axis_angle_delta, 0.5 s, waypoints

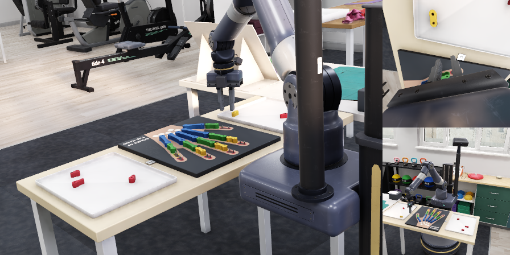R 543 -155 864, -1 0 -100, -86 -50 0, 24. Base. Camera -728 968 1375, 75 -57 -32, -63 -77 -10

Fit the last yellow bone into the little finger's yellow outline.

position: 4.7 -7.6 -2.0; rotation: -0.01 -0.02 -1.00 16.2; gripper: 2.5
base: 0.0 0.0 0.0
